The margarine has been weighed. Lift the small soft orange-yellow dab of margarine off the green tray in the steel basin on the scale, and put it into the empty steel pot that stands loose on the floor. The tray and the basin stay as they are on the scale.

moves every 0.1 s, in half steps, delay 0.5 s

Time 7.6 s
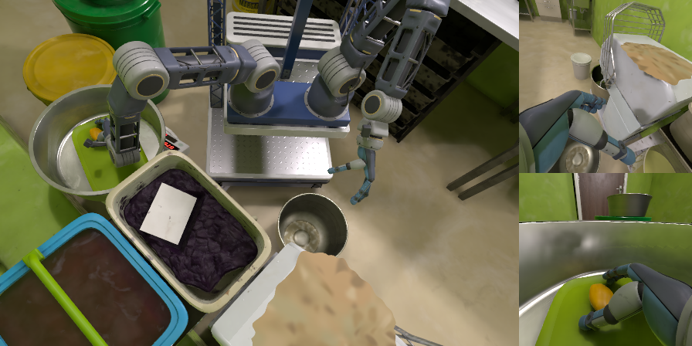C564 R395753396426566510507493600071t513498605i520581606m505581605r492534555e456651381 L582686331430558459434468568081t513510603i518411604m503411605r489410602e615600429

Rt500505500i500497500m500497500r500500499
Rt500503500i500497500m500495500r500500501
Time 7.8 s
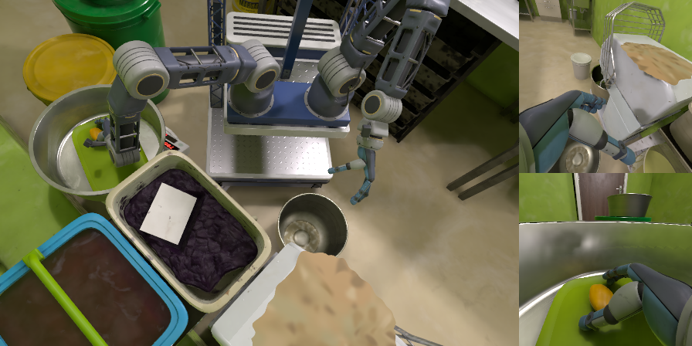C564 R395753396426566510507493600070t513498605i520580606m505581605r492534555e456651381 L582686331430558459434468568081t513510603i518411604m503411605r489410602e615601429

Rt500510500i500488500m500488500
Rt500510500m500488500
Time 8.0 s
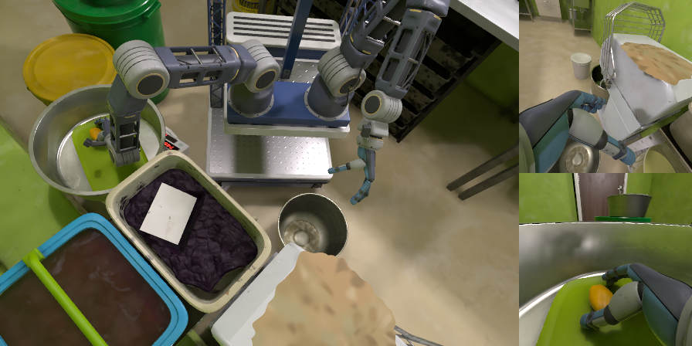C564 R395752397426566510507493600066t512500605i520579606m505579605r492534555e456651381 L582686331430558459434468568081t513510603i518411604m503411605r489410602e615601429

Rt500509500i500489500m500488500
Rt500509500i500488500m500488500
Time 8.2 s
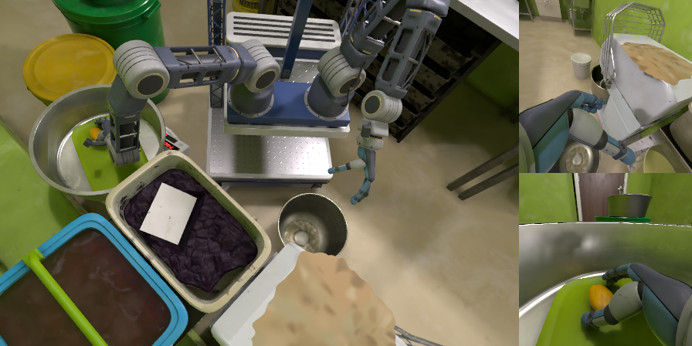C564 R395752397426566510507493600063t513502605i520578605m505577605r492534555e456651381 L582686331430558459434468568081t513510603i518411604m503411605r489410602e615601429

Rt500510500i500489500m500489500
Rt500510499i500494499m500493499
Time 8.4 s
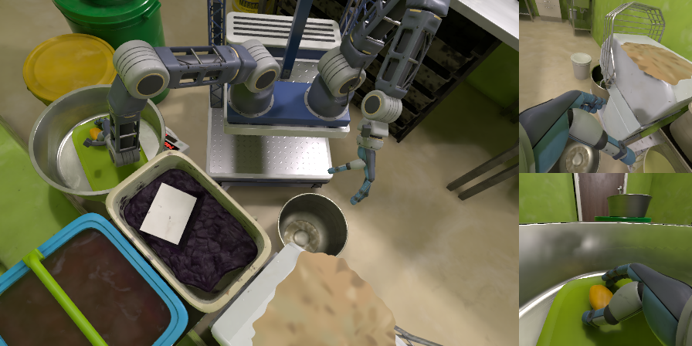C564 R395752397426566510507493600057t513505605i520576606m505574605r492534555e456651381 L582686331430558459434468568081t513510603i518411604m503411605r489410602e615600429

Rt500503499
Rt500508498i500495499m500493498r500500499
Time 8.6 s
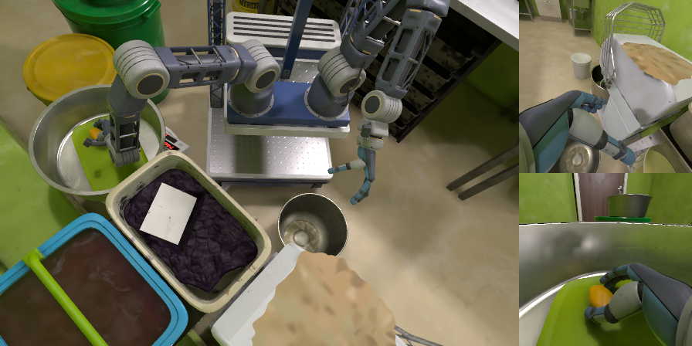C564 R395752397426566510507493600043t513511605i520567605m505566606r492534556e456651381 L582686331430558459434468568081t513510603i518411604m503411605r489410602e615600429

Rt500511497i499493499m500491497r500500497
R500496500t501513497i499493499
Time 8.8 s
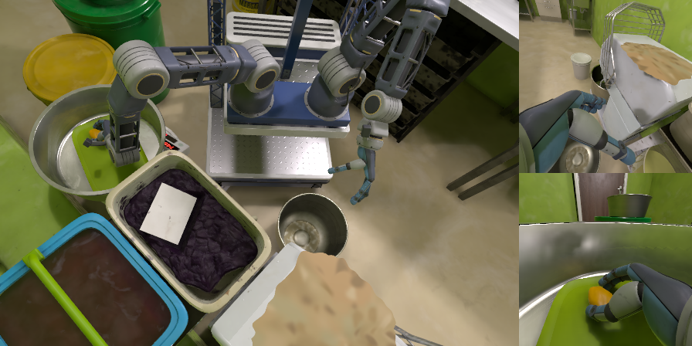C564 R395752397426566510507493600034t513514605i520560606m505561606r492534556e456651381 L582686331430558459434468568081t513510603i518411604m503411605r489410602e615600429

R500490500
R502480502m499494498r500500498
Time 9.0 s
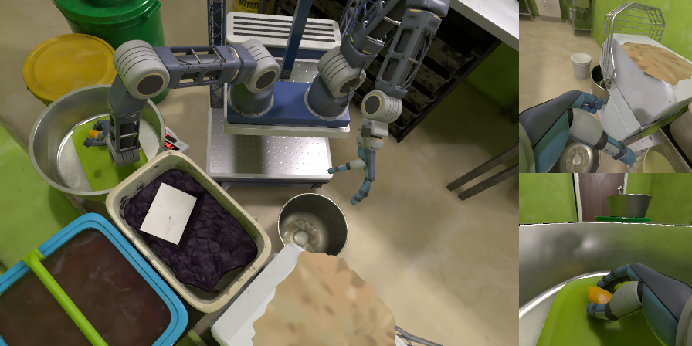C564 R395752397426566510507493600029t513516605i520557606m505559607r492534556e456650381 L582686331430558459434468568081t513510603i518411604m503411605r489410602e615600429

R504468504t500509498i500495499r500500498
R506458504498500502500m500494498r500500498e511462516
